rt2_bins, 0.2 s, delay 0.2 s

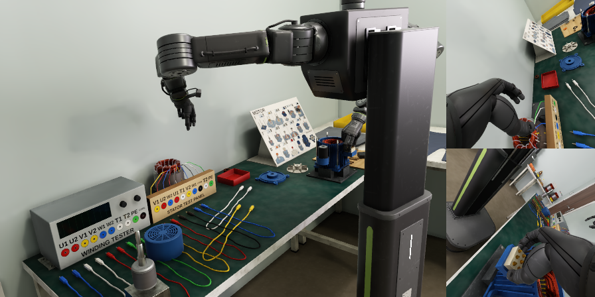R 292 -309 135, 19 6 -98, -24 97 1, 39, tips 12 12 105, 19 63 105, 5 65 105, -8 34 48, -19 35 43. L 511 319 323, 0 0 -100, -75 66 0, 44, tips 13 -11 105, 20 -68 105, 5 -68 105, -8 -34 55, -18 -33 50. Base. Camera -664 909 627, 81 -50 -29, -54 -84 -8

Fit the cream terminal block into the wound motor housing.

0 128 128 128 128 128 128 94 128 129 128 129 131 128 128 128 128 128 127 130 128 127 129 128 128 128 128 128 128 115 128 128 128 128 128 128 128 128 128 128 128 128 128 128 128 128 128 128
